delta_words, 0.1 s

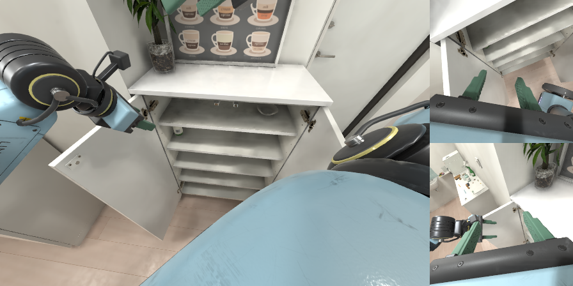R -44 18 339, -79 46 39, 49 11 86, 81. L -197 240 314, 12 79 60, 73 34 -59, 56. Camera 1387, 0 73 68, 100 0 0

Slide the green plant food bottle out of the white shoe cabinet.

R right 3 down 2 away 3 tipnear 3 cw 7 tipright 5 L right 0
